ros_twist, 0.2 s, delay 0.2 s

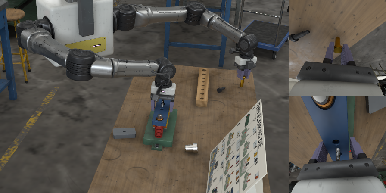R 520 129 106, 0 0 -100, -66 -75 0, 64. L 414 698 63, 0 0 -100, 21 98 0, 23. Base. Camera 1745 -788 1003, -72 49 -49, 55 84 3

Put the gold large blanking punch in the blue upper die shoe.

right_twist: {linear: {x: 0.011, y: -0.022, z: 0.138}, angular: {x: 0.00, y: 0.00, z: 0.00}}
right_gripper: {position: 0.064}
left_twist: {linear: {x: 0.026, y: -0.150, z: 0.082}, angular: {x: 0.00, y: 0.00, z: -0.02}}
left_gripper: {position: 0.000}
cmd_vel: {linear: {x: 0.000, y: 0.000}, angular: {z: 0.00}}
